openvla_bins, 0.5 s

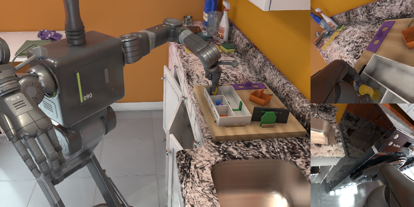R -225 104 600, 0 86 52, 76 33 -56, 96, tips 15 -12 123, 21 106 124, 4 106 125, -13 107 122, -28 104 102. L 274 -73 1380, 1 85 52, -39 48 -78, 7, tips 15 -31 124, 15 -62 125, 6 -45 62, -10 -42 56, -22 -42 51. Base. Camera 1663, 0 -86 -52

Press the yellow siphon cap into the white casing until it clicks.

128 128 128 128 128 128 255 128 128 128 128 128 128 128 128 128 128 128 128 128 128 128 128 134 131 130 128 129 0 128 128 128 128 128 128 128 128 128 128 128 128 128 128 128 128 128 128
